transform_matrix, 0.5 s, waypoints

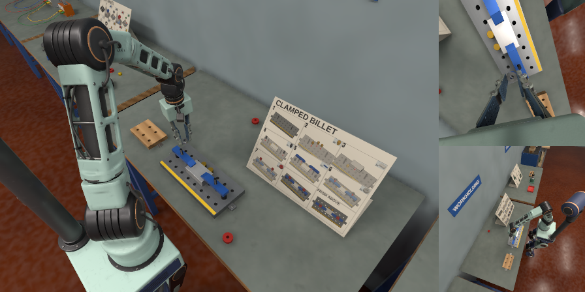R 383 258 138, 0 1 -100, -98 19 0, 25. Base. Camera 13 -418 869, 43 54 -73, 73 -68 -7
matrix: -0.189 -0.982 0.004 0.383 -0.982 0.189 0.010 0.258 -0.011 -0.002 -1.000 0.138; gripper: 0.025
base: 0.000 0.000 0.000

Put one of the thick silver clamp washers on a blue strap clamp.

matrix: -0.009 -1.000 0.001 0.356 -1.000 0.009 0.009 0.255 -0.009 0.000 -1.000 0.127; gripper: 0.000
